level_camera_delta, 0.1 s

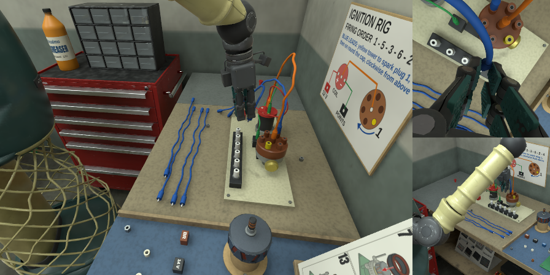R 106 313 525, 18 98 1, 11 -1 -99, 13. Base. Camera 520, -1 61 79, 100 1 0

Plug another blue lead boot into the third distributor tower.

R518486513501512485487
